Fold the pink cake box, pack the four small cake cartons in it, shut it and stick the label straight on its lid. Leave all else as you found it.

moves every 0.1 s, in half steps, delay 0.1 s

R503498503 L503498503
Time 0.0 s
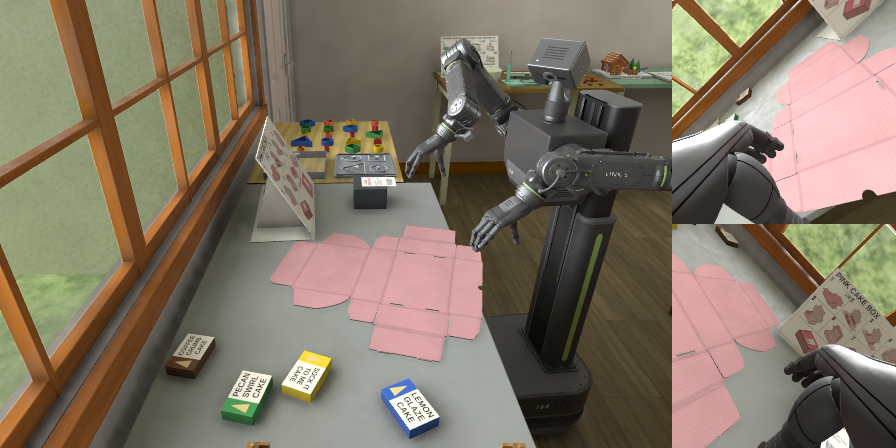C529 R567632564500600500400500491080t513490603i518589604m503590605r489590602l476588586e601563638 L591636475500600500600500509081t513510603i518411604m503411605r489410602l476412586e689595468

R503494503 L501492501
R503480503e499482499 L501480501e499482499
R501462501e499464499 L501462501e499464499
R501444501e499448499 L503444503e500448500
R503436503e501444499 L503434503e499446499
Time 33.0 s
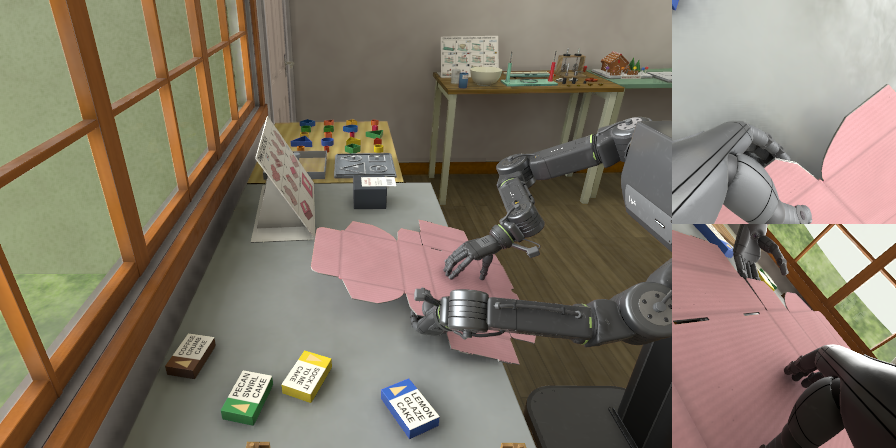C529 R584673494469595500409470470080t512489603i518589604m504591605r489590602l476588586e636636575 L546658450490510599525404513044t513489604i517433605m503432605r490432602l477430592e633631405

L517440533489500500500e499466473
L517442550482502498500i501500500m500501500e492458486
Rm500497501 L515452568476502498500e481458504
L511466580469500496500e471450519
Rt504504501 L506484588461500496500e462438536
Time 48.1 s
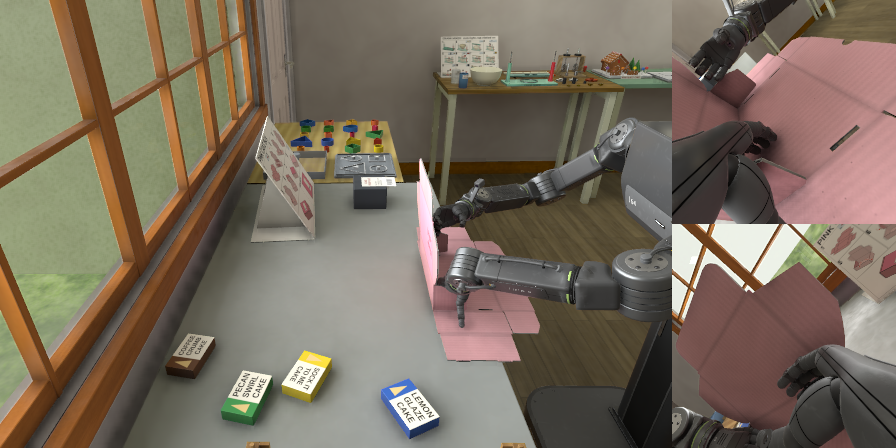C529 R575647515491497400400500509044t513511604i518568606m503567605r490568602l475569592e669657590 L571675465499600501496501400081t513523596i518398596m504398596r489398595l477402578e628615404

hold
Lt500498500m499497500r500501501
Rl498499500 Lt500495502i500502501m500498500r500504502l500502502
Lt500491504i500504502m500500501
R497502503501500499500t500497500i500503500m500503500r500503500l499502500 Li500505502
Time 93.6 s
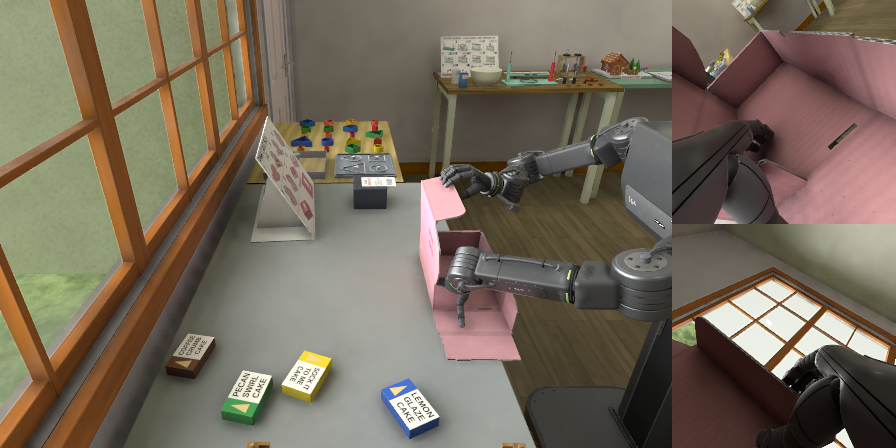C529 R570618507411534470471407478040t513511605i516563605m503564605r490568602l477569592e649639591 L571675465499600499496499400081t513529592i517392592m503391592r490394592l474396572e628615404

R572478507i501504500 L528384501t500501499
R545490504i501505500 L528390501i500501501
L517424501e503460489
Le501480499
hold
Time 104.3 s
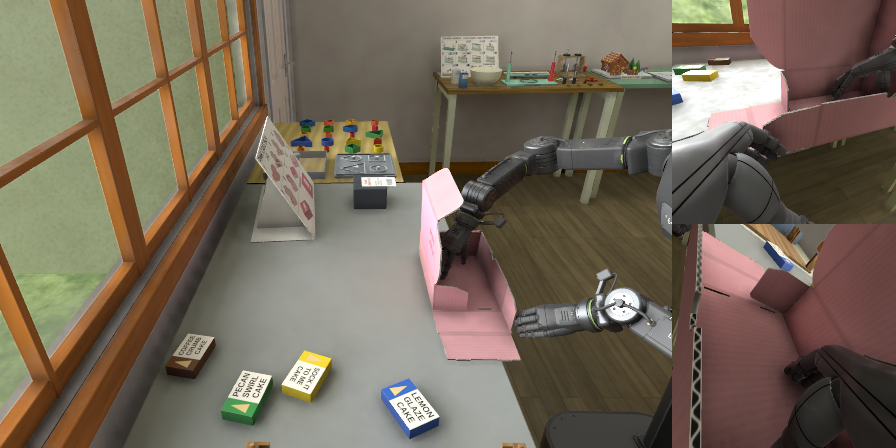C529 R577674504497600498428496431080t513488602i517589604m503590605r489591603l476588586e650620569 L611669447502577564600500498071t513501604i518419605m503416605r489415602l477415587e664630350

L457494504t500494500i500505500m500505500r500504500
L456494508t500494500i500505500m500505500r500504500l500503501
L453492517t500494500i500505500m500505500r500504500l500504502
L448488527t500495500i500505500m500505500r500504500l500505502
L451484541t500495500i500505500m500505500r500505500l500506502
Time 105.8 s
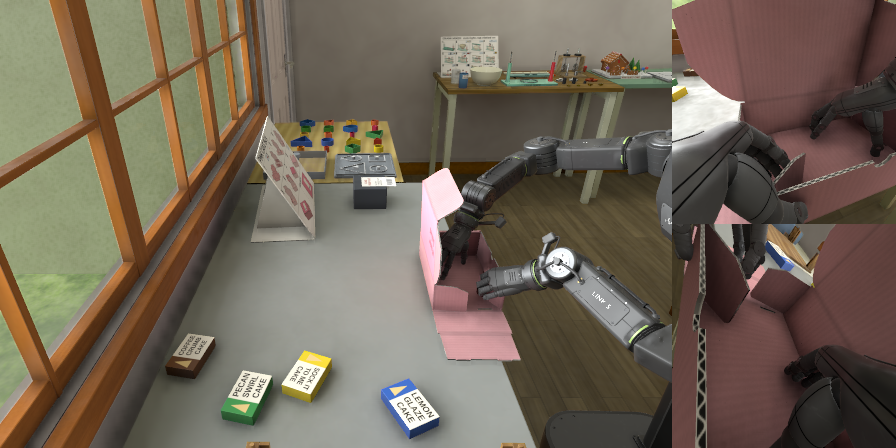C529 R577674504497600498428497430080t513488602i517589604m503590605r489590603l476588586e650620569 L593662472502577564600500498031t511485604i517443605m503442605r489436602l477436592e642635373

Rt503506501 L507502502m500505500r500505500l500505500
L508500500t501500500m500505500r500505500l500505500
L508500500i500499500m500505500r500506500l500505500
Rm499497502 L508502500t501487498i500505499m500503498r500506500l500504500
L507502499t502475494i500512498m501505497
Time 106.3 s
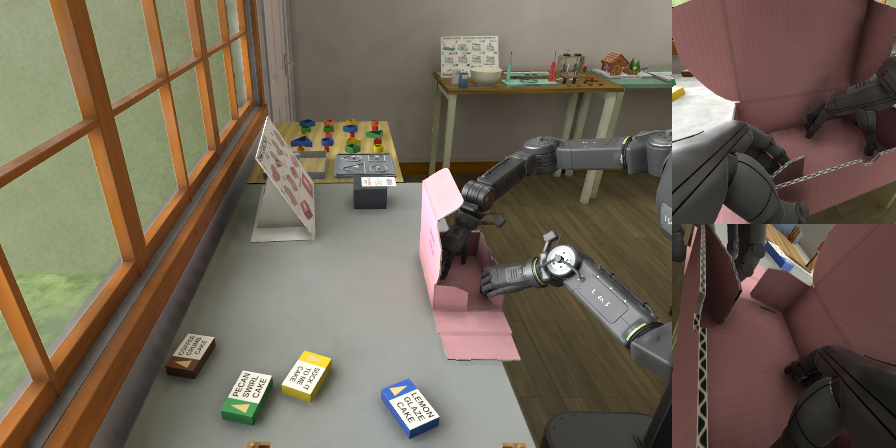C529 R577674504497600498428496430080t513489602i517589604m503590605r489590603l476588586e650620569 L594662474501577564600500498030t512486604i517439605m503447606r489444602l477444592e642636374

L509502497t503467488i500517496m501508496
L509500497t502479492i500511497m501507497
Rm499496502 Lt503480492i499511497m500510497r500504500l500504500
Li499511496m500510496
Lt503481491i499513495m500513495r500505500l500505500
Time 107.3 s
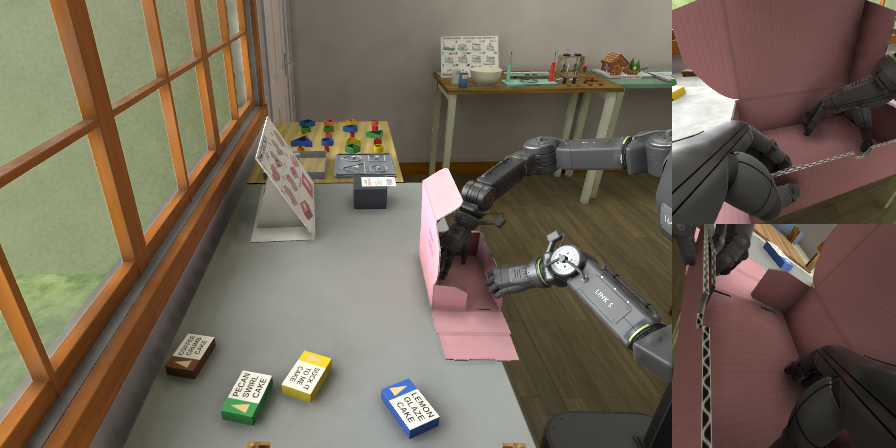C529 R577674504497600498428496430080t513489602i517589604m503590605r489590603l476588586e650620569 L596662473501577564600500498003t513468602i518452604m503453605r489454603l476454592e643636373

hold
Rm500495502 L499502499t503481492i498510496m502510496r501503499
L497496497t501493498i499503499m502503499r500501500
L493466493t500501500i500499500m500499500r500499500l500499500e489474494
L489434483i501498500m500498500r500499500l500498500e486456485
L490422454t501501499i501498500m500498499r500498500l500497500e500446462
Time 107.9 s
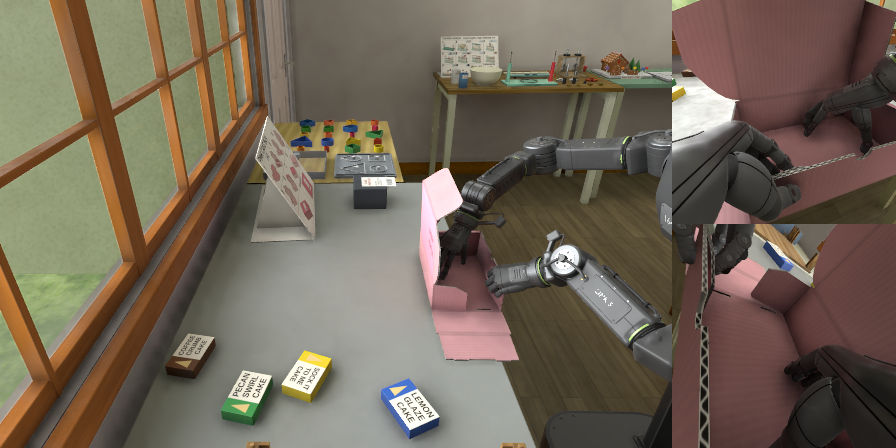C529 R577674504497600498428496431080t513489602i517589604m503590605r489591603l476588586e650620569 L596662473502577564600500498006t512471603i518451604m502453606r489454603l477455592e643635373

Rm499494501 L494438426t501499499i501497500m500497500r500497500l500497500e522450438
L499470397t501504500i500494501m500494500r500493500l499493500e548458420
L503498383501500499500t500511501i500488501m500488500r500486499l499485500e570464408
Rm500494502 L506516374510498493500t500517502i499483501m501484500r500482500l500481500
L508526377519494485500t500520501i499481500m501482499r500480500l499479500
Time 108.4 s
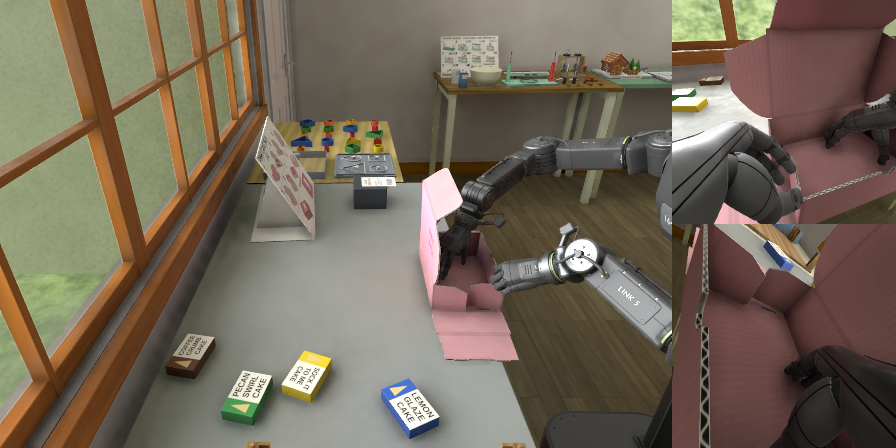C529 R577674504497600498428497430080t513489602i517589604m503590605r489590603l476588586e650620569 L595651457501577564600500498018t513476603i519444605m501445606r489446603l476446592e648625360

L509530393535490473500t500519501i499481500m501484500r500485501l499481498
L510532411548486463500i499489500m501487500r500487499l501488497
L510534425557484458500
Rm500493502 L509534428560482455500r500496499
L507534428560482455500l501500500
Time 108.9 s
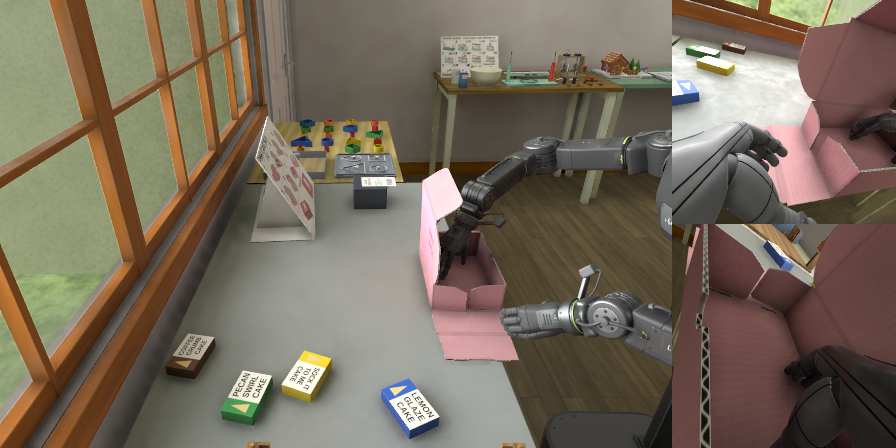C529 R577674504497600498428497431080t513489602i517589604m503590605r489590603l476588586e650621569 L598656436510556582598480502065t513499605i518421605m503422605r489422602l477421590e667620345

L505534429560480455500l500501501
L504538431560480455500
Rm501493503 L506548437558482459500l500499500
L504574458543488470500e538578517
Rt503506502 L503594480526492484500e524590529
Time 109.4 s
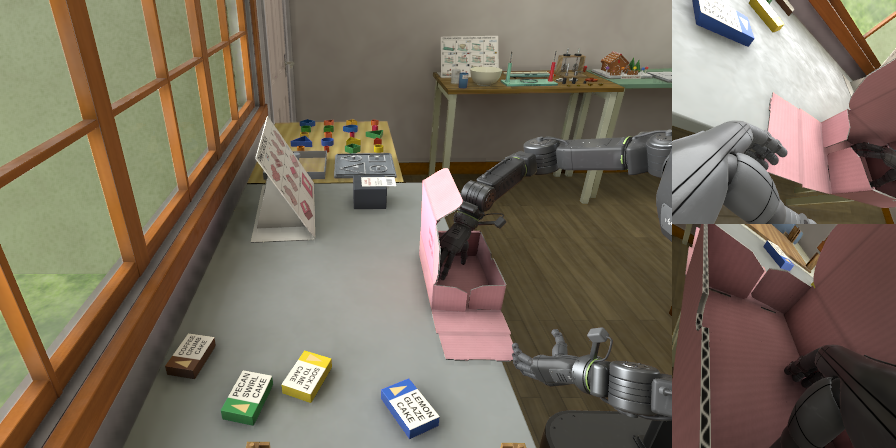C529 R577674504497600498428497431080t513489602i517589604m503590605r489590603l476588586e650621569 L599663421508512599586448499066t513500605i518421605m503421605r489421602l477421590e677624342

L502580496e515570527
Rm501493502
L500514503
hold
hold
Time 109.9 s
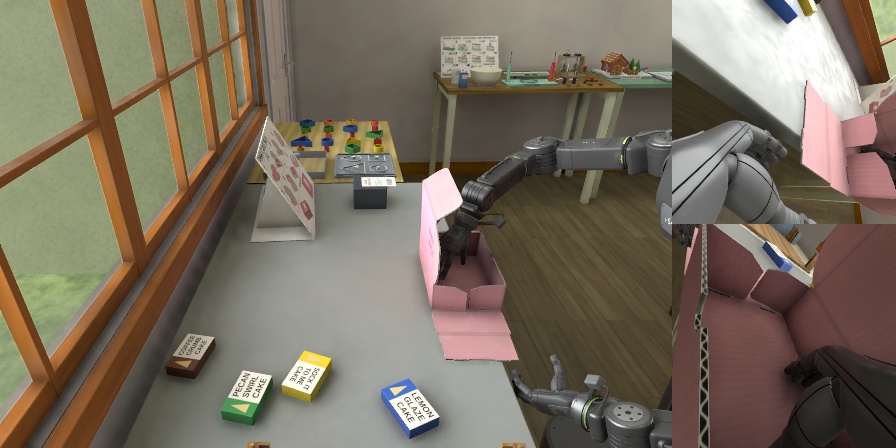C529 R576674503497600498428496431080t513488602i517589604m503589606r489591603l476588586e650620569 L600676418505500600582443496066t513500605i518421605m503421605r489421602l477420590e681636346

R504524502t502506501
Rt502505501m501494501
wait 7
Rm501494502
hold
hold
hold
Rm501494503
hold
L498500504
L496500525
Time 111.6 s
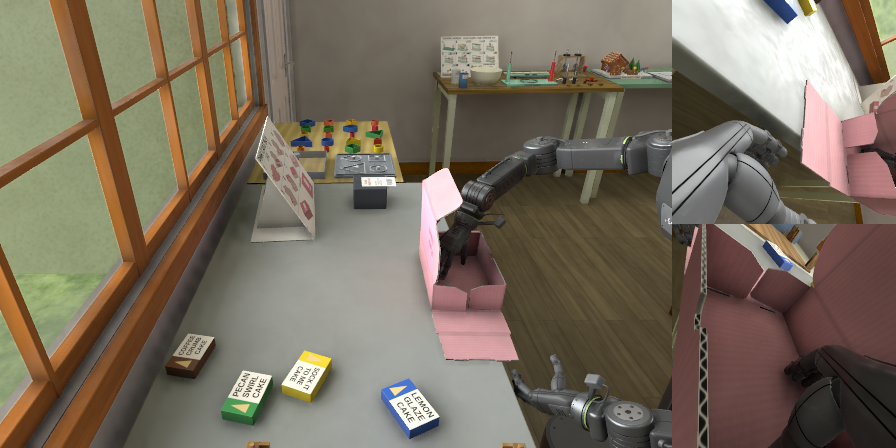C529 R576674503497600498428496431080t513489602i517589604m504590605r489591603l476588586e650620569 L600676418505500600582443496066t513500605i518421605m503421605r489421602l477420590e681636346

L495498551500502500500
L495478556494504511500
L497452547486506524500
Rm500494501 L502430531478508537500
Rt502505501 L506418527473510544500
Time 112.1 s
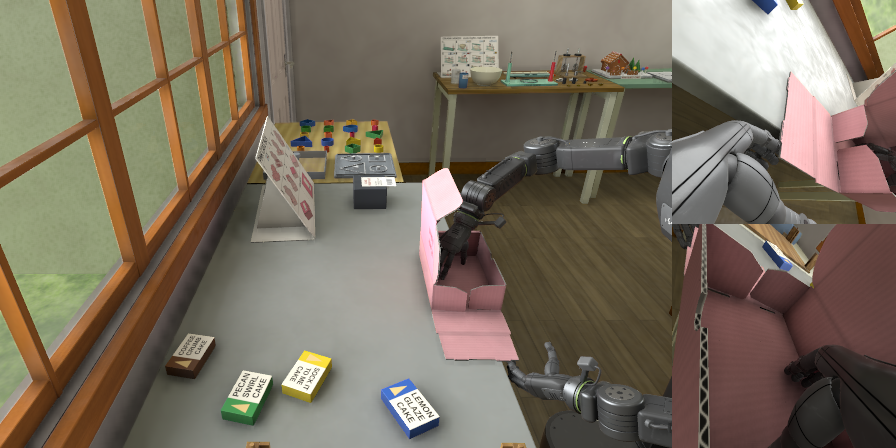C529 R576674504497600498428496431080t514489602i517589604m504590606r489590603l476588586e650620569 L599672426507504600585447496066t513500605i518421605m503421605r489421602l477420590e678636347

L506418530470512550500
L506422538471516551500
L504432548476518553500
L502442552483518555500i501502500
L501456557491518558500i501503500
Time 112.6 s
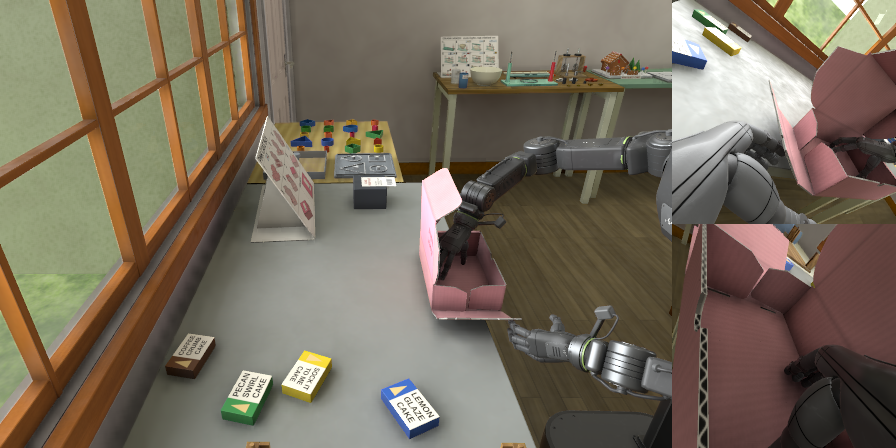C529 R576674503497600498428497431080t513489602i517589604m503590605r489591603l476588586e650620569 L601656433510528596598480495067t513500605i517420605m503421605r489421602l477420590e675626343

L499464561497518558500
L498472562501516559500
Rm501494502 L499478564501514559500
L499484566499510561500
L501488568497508561500e497582558
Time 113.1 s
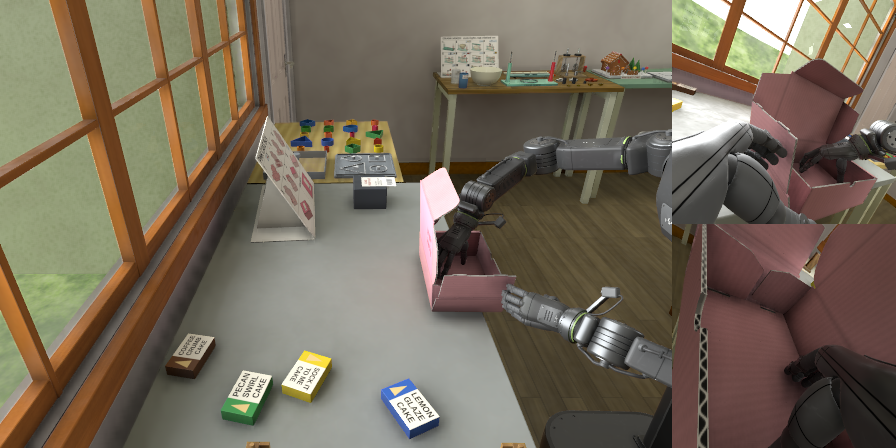C529 R576674503497600498428497431080t513489602i517589604m503590605r489591603l476588586e650620569 L601649445508536593596523483066t513500605i518422605m503421605r489421602l477420590e672637349

L502492569497506561500e499584566
L502494572497504561500
L503502579494502566500
Rm500494503 L501510584489502570500
L500522574487504562500
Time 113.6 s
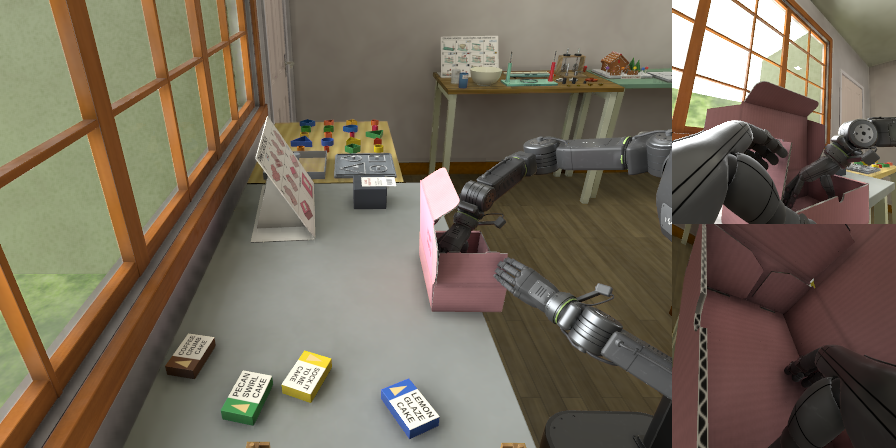C529 R576674503497600498428497431080t513489602i517589604m504590605r489591603l476588586e650620569 L601647460495539592574563477066t513500605i518422605m503421605r489421602l477420590e672656365

L498528559484504548500i500499501
L484528542478504526500i500499500
L468524530471504510500
L460520518467502500500
Rm501494501 L463520513463502496500m500501500e421434465
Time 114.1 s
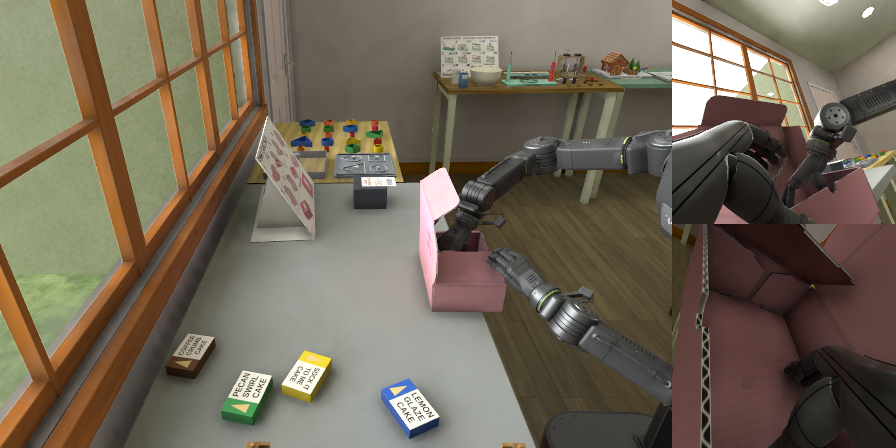C529 R577674504497600498428496431080t513489602i517589604m503590606r489591603l476588586e650620569 L599652473483548586550579466066t513500605i518422605m503421605r489421602l477420590e670664379

L476524512456500494500
L485530511446502493500
L490534507438504492500
L493534501432506492500
L496530493432516495500
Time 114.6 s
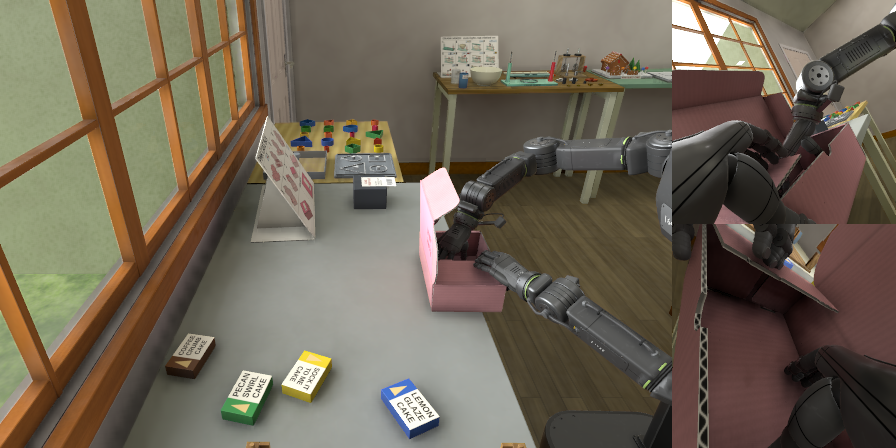C529 R577674504497600498428497431080t514489602i517589604m504590605r489590603l476588586e650621569 L594658475487574566552561440066t513500605i518422605m504421605r489421602l477420590e655652374

L501526483434526496500
L506520478436534496500
Rm500493502 L507516475438538498500
L498512477450544500500
L485510484466552502500m500503500
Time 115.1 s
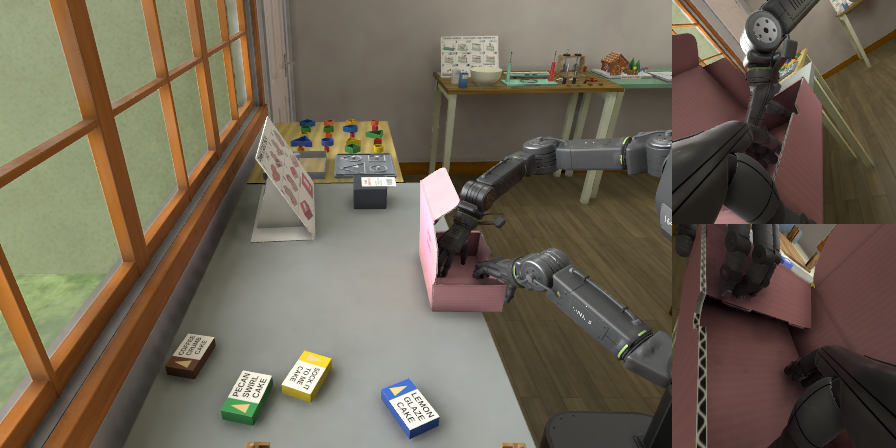C529 R576674504497600498428497431080t514489602i517589604m504590605r489590603l476588586e650621569 L594664470497597524539523411067t513500605i518421605m503419605r489419602l477420590e643640377

L473508489479558501500r501503501
Rt501505501 L468506492486558502500m500504500r502503501
L458510493486542502500
Rm500493502 L451516494487524501500m500503500
L446520493489508500500m500503501e476476539
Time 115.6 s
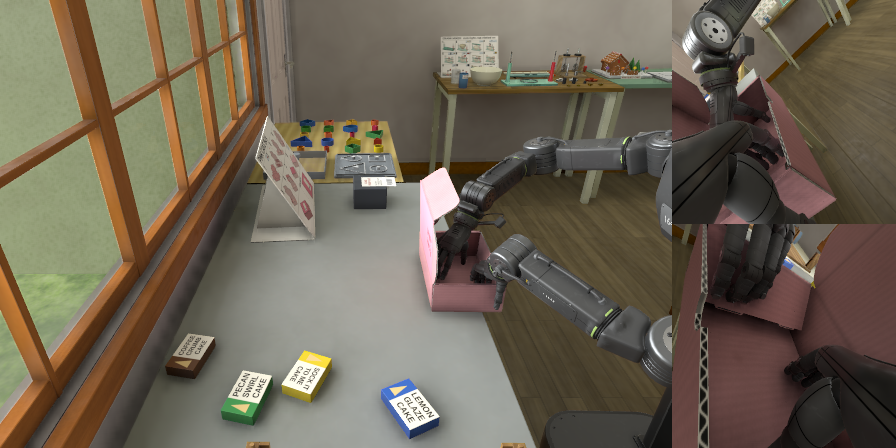C529 R577674504497600498428497431080t513489602i517589604m503590605r489590603l476588586e650621569 L590666467501600506500506400066t513500605i518421605m504421605r490422603l477420590e635634386

L451522494492500500500i499501501m499503501r499499500e479472528
L456520491494498503500e485476519
L464518490i499501500m498502500
L472514491
L479510492
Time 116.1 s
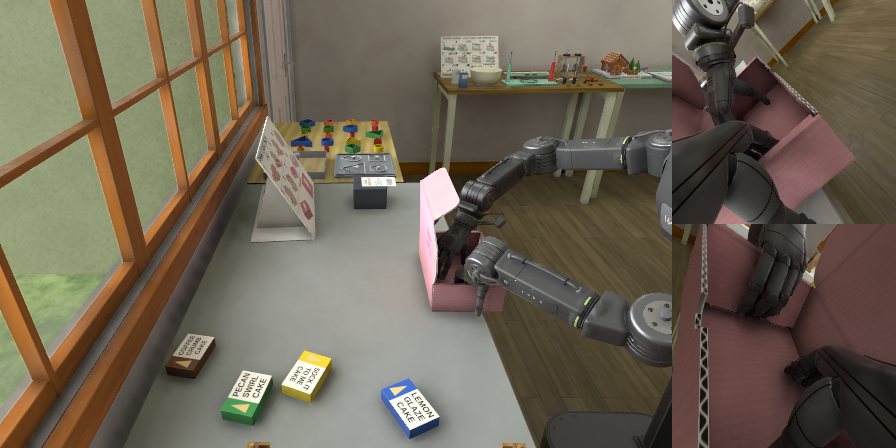C529 R577674504497600498428497431080t513489602i517589604m503590605r489591603l476588586e650620569 L580670465501600500497500400066t513500605i518421606m504422606r490421603l477420590e630629393

L486506494
Lm498501500
Rm500492502
hold
Lm499501500
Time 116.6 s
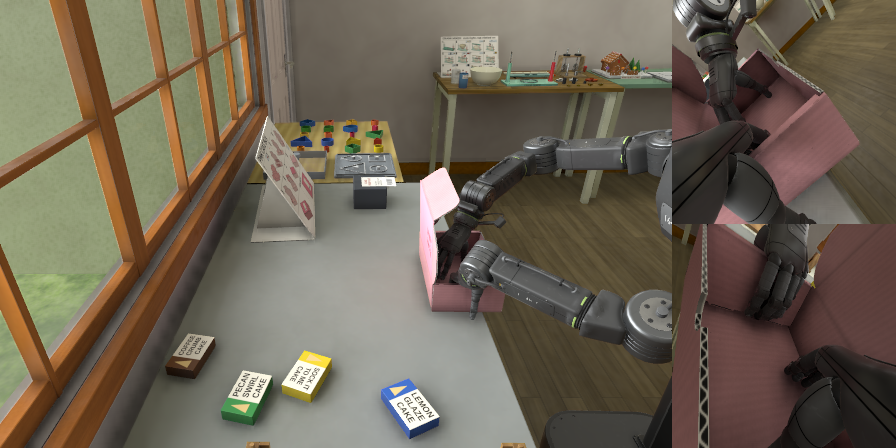C529 R577674504497600498428497431080t513489602i517589604m503590605r489590603l476588586e650620569 L577671464500600500497500400066t513500605i518421605m503422605r490421603l477420590e630629394

L497500500
Rt501505501
Lt501494500i500499500m501500500r500508500l499503501
Lt502481500r499514500l496507503
Lt503474500i500503500m500501500r497512501l498513504
Lt502478500i500514501m500512500r497514499l498513503
Lt501485499i501511501m499509501r497514498l499513502
Li502509501m499509501r498514498l499510501
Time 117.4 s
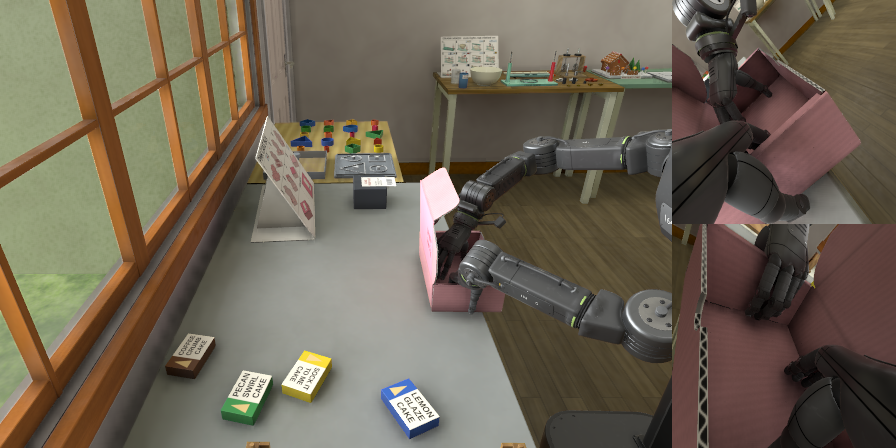C529 R577674504497600498428497431080t514489602i517589604m503590605r489591603l476588586e650620569 L577671465500600500497500400040t515477605i518425606m503424605r487430604l474432594e630629394

Li501509501m499509501r499514497l499510500
Rm500491502 Lt501492498i500509500m500509500r501513497l501512500
Lt501486496i500510500m500510500l502513499
Lt501483495i500512499m500510499l503512499
Rt500505501m499491502 Lt500480494i500512498m500511498l503511499
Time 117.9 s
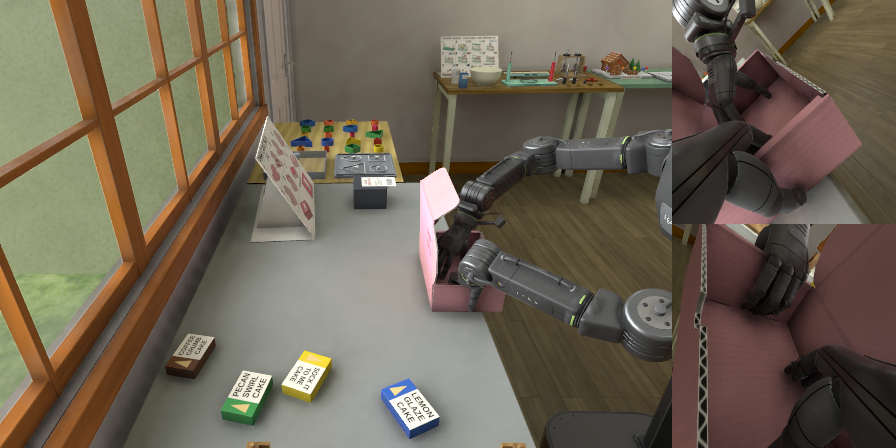C529 R577674504497600498428497431080t514489602i517589604m504590605r489590603l476588586e649620569 L577671465500600500496500400025t515474605i519437607m503437607r484439602l472443595e630629395

Lt500477493i499514497m501510498
Lt499476492
hold
Rm500491502
hold
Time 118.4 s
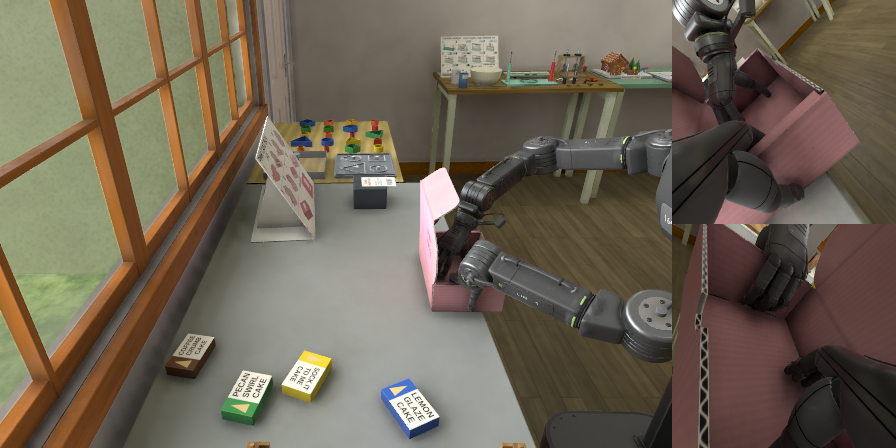C529 R577674503497600498428497431080t513489602i517589604m503590605r489590603l476588586e650620569 L577671464500600499496499400013t515470605i519444606m503444607r485445601l473447595e630629394

L497498500503498500500t495499498m500506498r501506498
L497498500508498500500t494498498m500507498r501507497
L497496497516498499500t494497497i499508498m500507498r502508497
L497494494521498499500t494493497i499508498m500507498r502507497l503507499
L496492493521498499500t494489496i499508497m501507498r502508497l503508498
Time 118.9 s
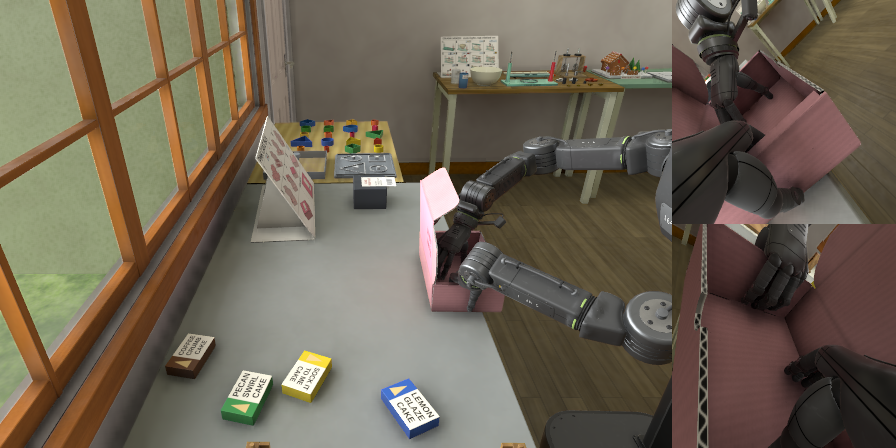C529 R576674503497600498428497431080t514489602i517589604m503590605r489591603l476588586e649620569 L577671465500600503496503400013t513473605i519447606m503447606r486448600l473450595e631630394

Rt500505501 L496492493517498501500t495485495i499509497m501507498l504508498
L496492496
Rt499505501 Lt495495500i499506498m500504499r502505497
Lt495494500i499507497m500505498r502506497
Lt495491499i499508496m500506497r502507496
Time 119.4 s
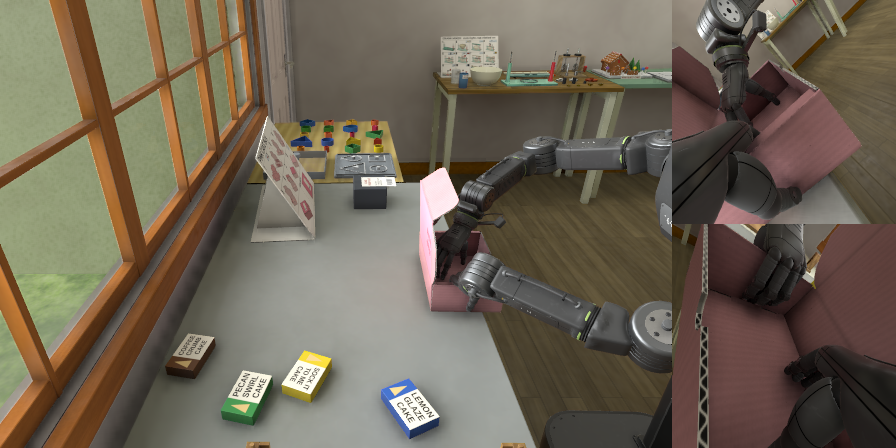C529 R576674503497600498428497431080t514489602i517589604m503590605r489591603l476588586e650620569 L577671464501599513497513401006t512472605i518454604m504453605r487453599l473453594e632632392

Lt496488497i499509496m500507497r502508496l504506498
Rt499505501 Lt496485495m500507497l504507498
Rm501490503 L497494497t499499499i499510495m501507495r504509496l502498500
Lt498515499i499512494m501511493r505510493l503499499
Rt499505501 Lt496526499
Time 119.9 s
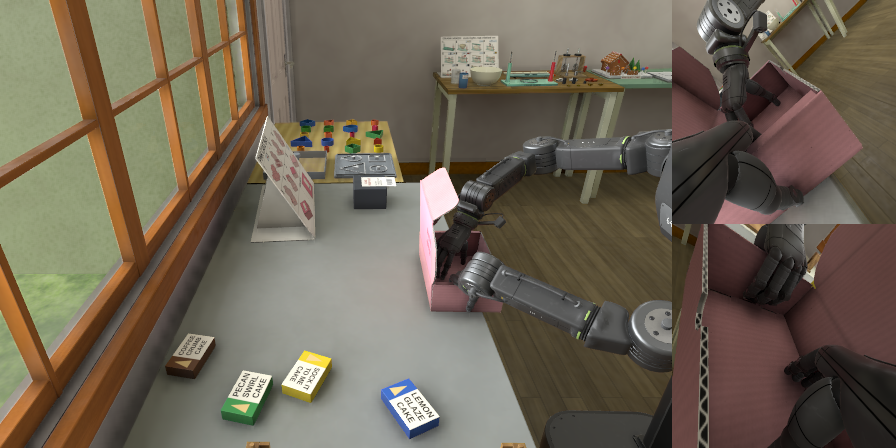C529 R576674504497600498428497431080t514489602i517589604m503590605r489591603l476588586e650620569 L577671465501599513497513401006t512474606i517456603m504456604r487455598l474453594e632632392

Lt495531497r502509494
Rm500490502 Lt496527496r501508495
Lt497522494r501508495
Rt497505501m500489502 Lt498518493
Lt499515493
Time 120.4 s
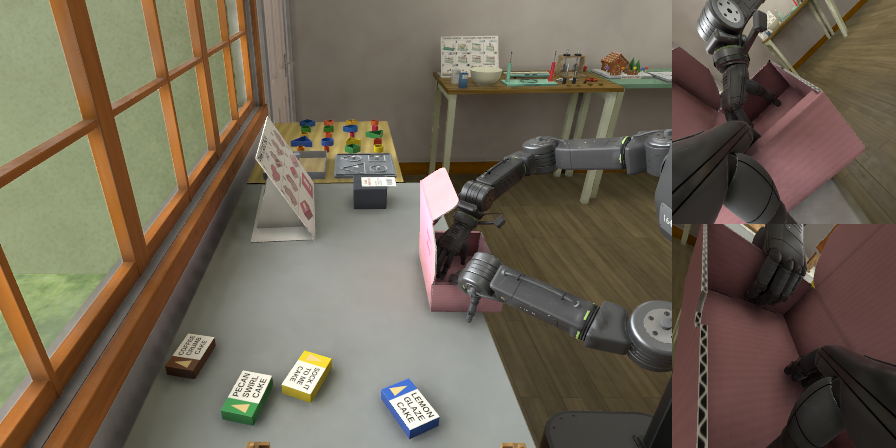C529 R576674504497600498428496431080t514490602i517589604m504591606r489590603l476588586e650620569 L577671465501599514497514401041t506513601i516459602m502459603r489458596l476453593e632632392

Lt499511494
Rm500489501
Li501509495r503507495
hold
Rt496505501m499489502
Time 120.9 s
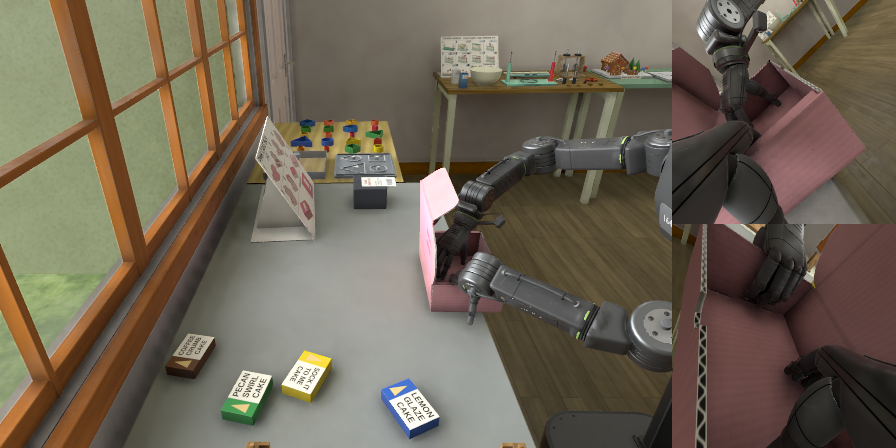C529 R576674503498600498428497431080t514489602i517589604m504590605r489591603l476588586e649620569 L577671465501599514497514401055t505526595i518459602m502459603r491458596l476453593e632633392

Rm499489502 Lr500508494
Li498506496m501504497
Lr499507495
Li498506496
Rt495504500m499491502 Li498507496m501502498
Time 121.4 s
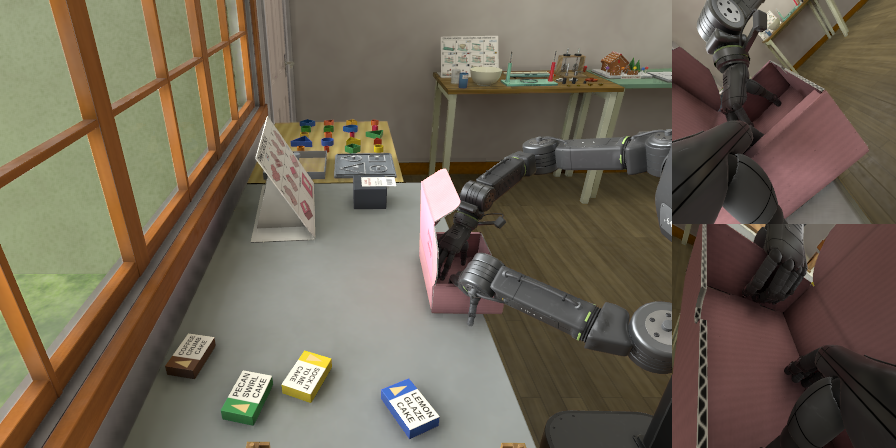C529 R576674503498600498428497431080t514490603i517589604m503588605r489590603l476588586e649620568 L577671465501599514497514401052t505526595i519462600m503462601r492461594l476453593e632633392

Rm499492502 Lm501501499r499508494
Rt495504500 Li498507496
Li498507495m500502498r498508493
Rm500492502 Li498508495m500507494r499508493
Rm500493502 Li498508495m500508494r499509493
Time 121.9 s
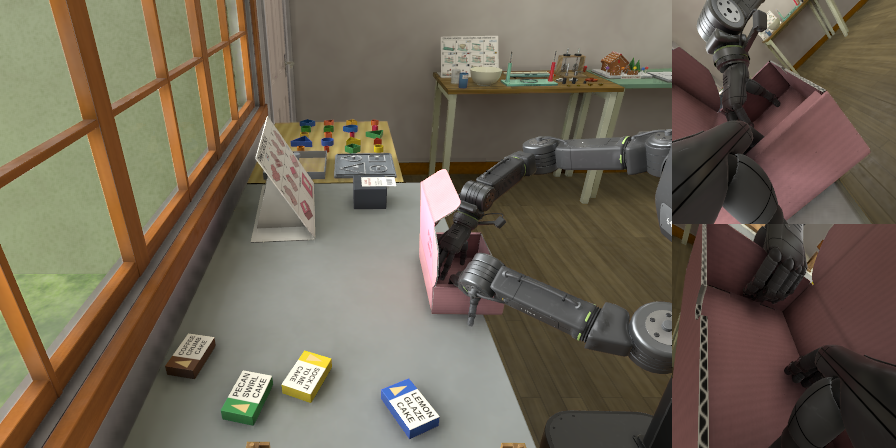C529 R576673503498600498428497431080t512492603i517589604m503589605r489591603l476588586e649620568 L577671465501599514497514401050t505526595i518463600m504462600r492463593l476453593e632633392

Li498507495
Rm500493503 Li498507495m500506495r498508493
Rt498503501m501492503 Lm500506495r498508493
Lm500506495r498508492
Li498506495m500506494
Rt499502500 Li498506495m500506494
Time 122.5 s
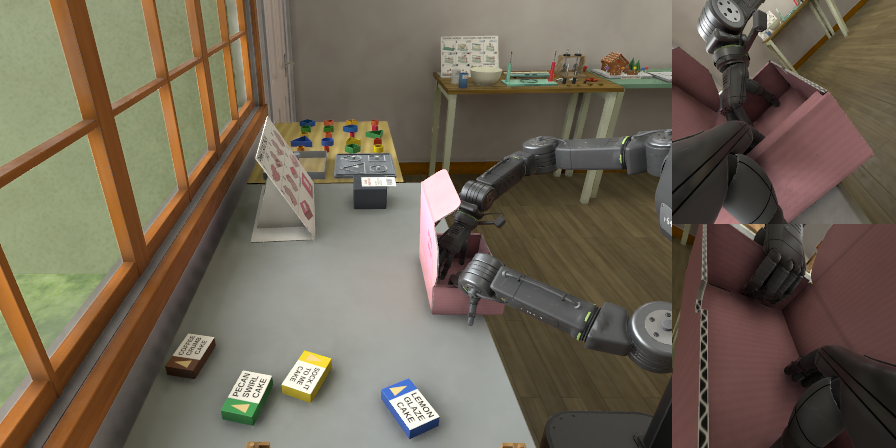C529 R576673503497600498428496431080t512492603i517589604m503590606r489591603l476588586e649620569 L577671465501599514497514401046t505526595i517467598m504467597r491467591l476453593e632633392

Rm500491501 L499494496499500501500i498506495
Rt499502500 L496504504490500501500
L494516511483500502500
Rt500502501 L494524511487500501500m500505495
L497524506496500501500t501500500m500505496r499506494
L497530503500500500500t502500500i498504497m500505495r499506493
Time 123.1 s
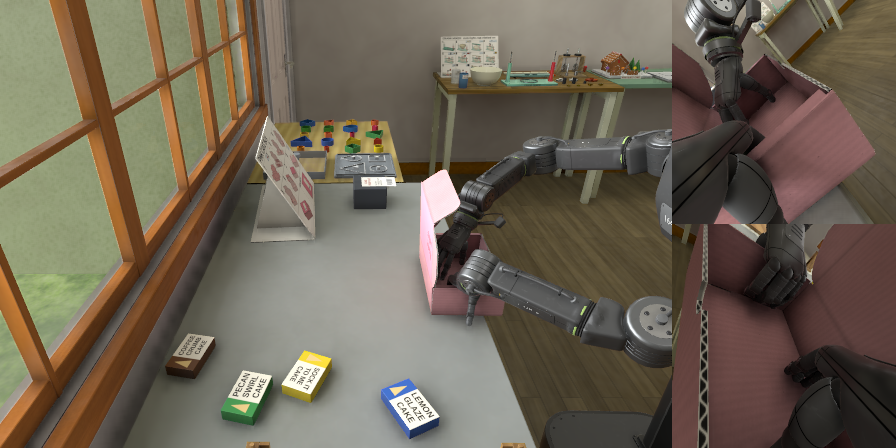C529 R576674503498600498428497431080t511492602i517589604m502590605r489590603l476588586e649620568 L577673466500600508497508400044t505526595i516470595m504470594r491469589l476453593e631632395

Rt503502501 L497534503t503500500
Rt504502501m502493502 Lt503499501i497508493m500505495r499505495
Rm502494502 Li497508492
Rt505501500m502495501 L496532501t502499501
Rt506501500m502495501
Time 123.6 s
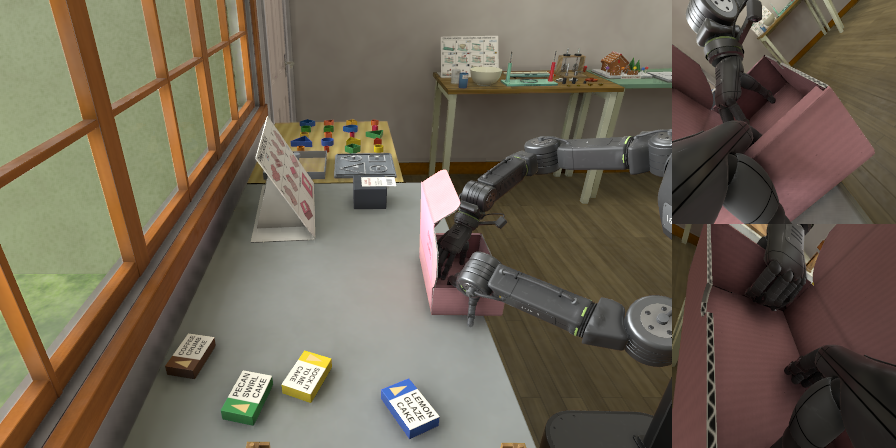C529 R577673503497600499428497431080t510493603i517589604m503587606r489591603l476588586e649620568 L577673466501599511496511401043t509526595i515472594m504471593r491470587l476453593e631632396

Rm502496501
Rt507500501m502497501
Rt508500501m501498501
Lt498499501i498504497m500502499r500502499l500499500
Rt508500500m501499501 Lt496497502i501497504m500493507r501492507l501500499
Rt509500500m501500501 Lt494496502i502496504m500490508r502490508
Li502495504m500489508r502490507l502502499
Rm500501501 Lt496501498i502495504m500495505r501495505l502503498
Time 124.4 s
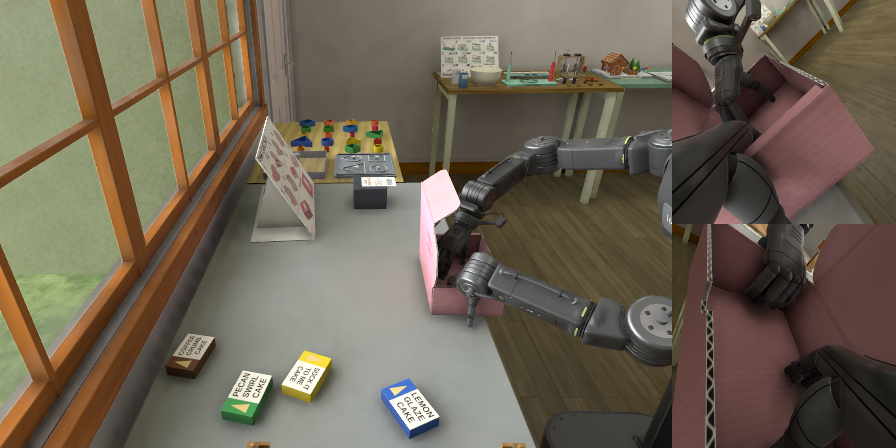C529 R577673503497600499428497431080t511493603i517589604m504587605r489591603l476588586e649620568 L576674466500600510496510401041t507521598i516469597m504466598r492464593l477453592e631632395

Lt496503498i501497503m500500502r500499503
Rm500502501 Lt497502498m500504500
Rm500503501 Lt499501499i500500501m500506499l500502498
Rm499503501 Lt501502499m500507499
Rm499504501 Lt502501500i500500501
